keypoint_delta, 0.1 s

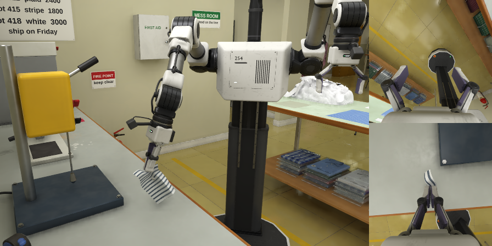R -111 370 810, -29 94 -16, -49 0 87, 2. L 457 150 842, 0 100 0, -98 0 22, 96. Camera 508, 0 27 96, 100 0 0

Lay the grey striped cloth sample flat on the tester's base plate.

R457498497488496504494496497 L499500500501500500501500500
